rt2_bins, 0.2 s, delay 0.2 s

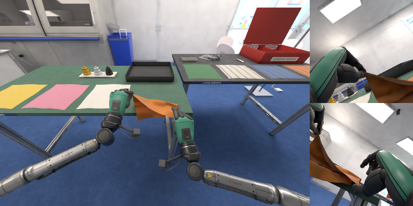R 515 -85 33, 93 15 -34, 34 2 94, 32, tips 15 14 125, 15 79 126, 7 43 75, -10 40 66, -21 39 60. L 593 111 101, 92 -20 -34, -34 3 -94, 0, tips 11 -43 125, 17 -49 125, 6 -45 62, -10 -43 56, -22 -42 51. Base. Head 0 28. Camera 191 0 394, 75 0 -66, 0 -100 0

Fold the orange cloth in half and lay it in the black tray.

0 128 139 121 128 144 133 171 128 128 128 128 128 128 128 128 128 128 128 128 128 128 128 139 125 129 128 139 122 255 128 128 128 128 128 128 128 128 128 128 128 128 128 128 128 128 128 128 128 128
